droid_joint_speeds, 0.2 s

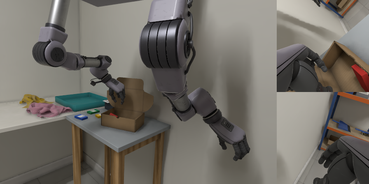R joints -31 3 87 -48 -58 140, 206 -406 87, 34 -9 -94, -23 -97 1, 31, tips 15 24 124, 23 70 125, 5 70 125, -13 70 121, -33 71 109. L joints -21 3 111 40 -68 -100, 326 190 148, 40 5 -92, -9 100 1, 19, tips 15 -22 124, 23 -70 125, 5 -44 74, -11 -40 66, -27 -37 59. Torso joints 791. Base. Camera -456 -372 391, 86 48 -19, 49 -87 4

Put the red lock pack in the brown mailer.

[0.00, 0.00, 0.00, 0.00, 0.00, 0.00, 0.67, 0.000, 0.000, 0.000, 0.000, 0.000, 0.000, 0.000, 0.000, 0.000, 0.000, 0.000, 0.000, 0.000, 0.000, 0.000, 0.06, -0.17, -0.08, -0.37, -0.12, 0.25, 0.77, 0.000, 0.006, -0.002, -0.001, -0.005, 0.000, 0.000, 0.000, 0.000, 0.000, 0.000, 0.000, 0.000, 0.000, 0.000, 0.000, 0.000, 0.000, 0.00]
